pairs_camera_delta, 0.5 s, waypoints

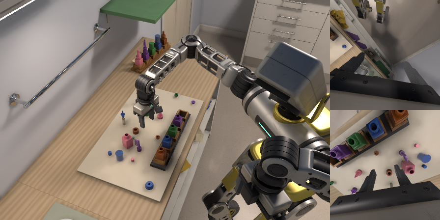R -78 48 1230, -1 71 71, -60 56 -57, 52. L 208 234 667, -1 71 70, 35 66 -66, 110. Base. Camera 1837, 1 -71 -70

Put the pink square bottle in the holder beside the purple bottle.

R: position x=-90 y=+43 z=-14 rotation rx=+0.0 ry=+6.8 rz=+7.3 | L: position x=+0 y=+0 z=+0 rotation rx=+0.1 ry=+0.0 rz=+0.0 | base forward=+0 left=+0 turn_left=+0.0
